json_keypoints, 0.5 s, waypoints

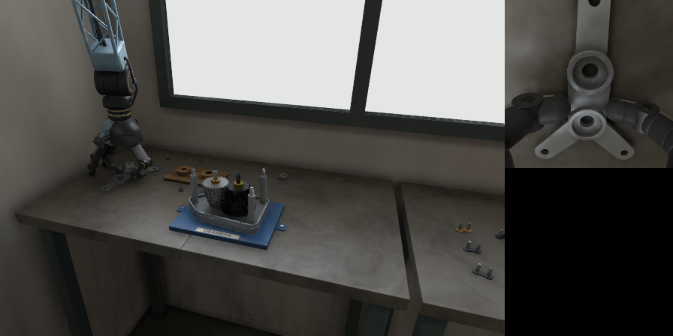R 426 629 10, -2 4 -100, -50 86 5, 32, tips 0 -29 158, 30 104 172, 0 26 160, -30 107 170. Camera 147 -300 463, 57 70 -43, 78 -63 1
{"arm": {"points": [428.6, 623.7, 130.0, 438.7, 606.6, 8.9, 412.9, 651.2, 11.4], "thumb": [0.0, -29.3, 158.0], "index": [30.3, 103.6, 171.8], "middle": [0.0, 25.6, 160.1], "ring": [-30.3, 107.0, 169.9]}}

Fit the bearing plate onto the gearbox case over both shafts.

{"arm": {"points": [429.0, 622.8, 136.2, 435.5, 612.1, 15.4, 417.2, 643.7, 17.2], "thumb": [0.0, -24.4, 155.8], "index": [30.3, 95.3, 176.0], "middle": [0.0, 17.6, 156.5], "ring": [-30.3, 96.9, 174.9]}}
